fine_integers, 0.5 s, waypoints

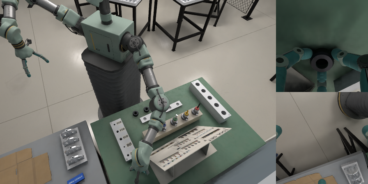R 397 -335 319, 0 0 -100, 0 100 0, 142, tips 0 -82 147, 71 41 147, -71 41 147. L 535 516 16, 0 0 -100, 73 -69 0, 39, tips 0 27 147, 24 -14 147, -23 -14 147. Base. Camera 724 598 1044, -52 -28 -80, -49 87 1
39675,-33516,31852,1,-31397,-23,14210,0,-8183,14668,7069,4080,14675,-7071,4081,14674,53490,51570,1568,-28822,-12415,11,3855,0,2723,14714,2372,-1371,14719,-2342,-1382,14733,0,0,0

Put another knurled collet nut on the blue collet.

39708,-33498,31843,-2,-31403,-27,14210,0,-8180,14669,7068,4079,14675,-7068,4079,14675,53520,51545,1804,-28816,-12416,2,2150,0,2078,14460,1574,-922,14350,-1499,-837,14361,3,-13,-5
